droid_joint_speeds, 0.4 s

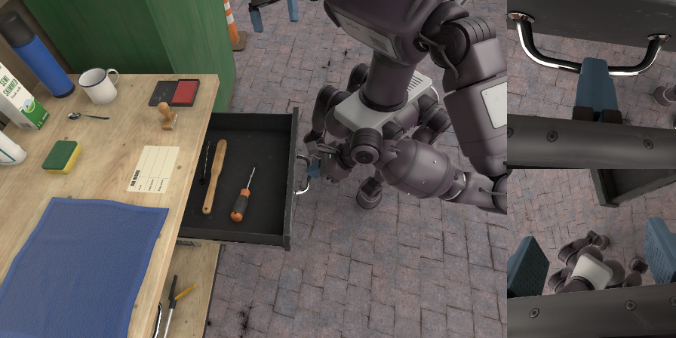R joints 31 130 34 144 -57 35 45, 495 -112 337, 30 58 -76, 55 -75 -35, 94. L joints 45 59 -15 134 -127 69 12, 614 179 65, 46 -48 -75, -73 -68 0, 0. Torso joints 82. Camera 970 489 795, -27 -49 -83, -79 61 -11

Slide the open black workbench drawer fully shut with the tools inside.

[0.00, 0.01, 0.01, 0.00, 0.00, 0.00, 0.00, 0.00, 0.46, -0.37, -0.29, -0.39, -0.23, 0.05, 0.03, 1.00, -0.001]
